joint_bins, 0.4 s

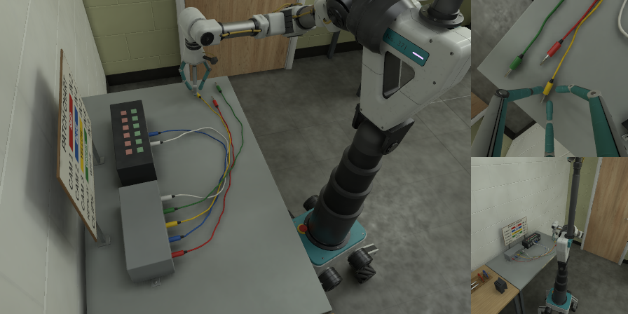R joints -27 50 30 113 53 -99 -4, 292 -617 35, 0 -5 -100, 100 7 0, 30, tips 0 -21 199, 19 11 199, -19 11 199. Torso joints 401. Base. Camera 736 369 920, -35 -53 -77, -86 51 4

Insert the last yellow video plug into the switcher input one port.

129 128 122 120 130 135 116 37 128 131 128 126 127 128 130 126 128 128 128 128 128
